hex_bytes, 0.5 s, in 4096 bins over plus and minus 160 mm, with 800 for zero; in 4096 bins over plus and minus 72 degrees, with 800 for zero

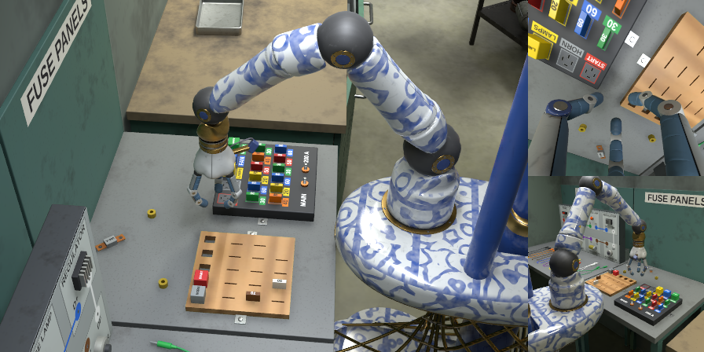R -92 1120 1152, 1 100 0, -8 0 -100, 42, tips 0 -29 147, 25 14 147, -25 15 147. Base. Camera 1212, 1 68 74, 100 -1 0

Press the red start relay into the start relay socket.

79CDA8812800800800B30800800800800800800800800800800800800
